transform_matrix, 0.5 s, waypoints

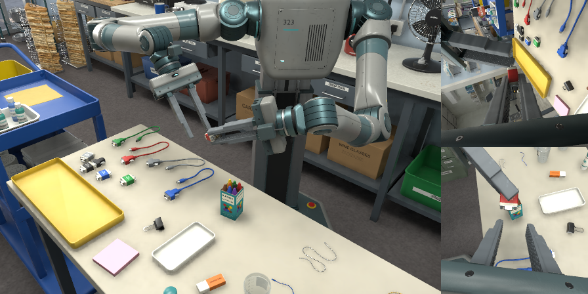R 525 -354 204, 49 41 -77, 43 -88 -19, 41. L 576 -312 216, -25 -91 -33, 17 30 -94, 15. Camera 1348 -316 680, -84 2 -54, 3 100 0
right matrix: 0.757 0.435 0.488 0.525 0.240 -0.879 0.412 -0.354 0.608 -0.194 -0.770 0.204; gripper: 0.041
left matrix: -0.954 0.171 -0.247 0.576 0.289 0.298 -0.910 -0.312 -0.082 -0.939 -0.334 0.216; gripper: 0.015

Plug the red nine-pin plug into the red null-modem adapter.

right matrix: 0.904 -0.147 0.401 0.460 -0.209 -0.971 0.116 -0.467 0.372 -0.188 -0.909 0.147
left matrix: -0.954 0.170 -0.247 0.577 0.289 0.298 -0.910 -0.311 -0.081 -0.939 -0.333 0.216; gripper: 0.000
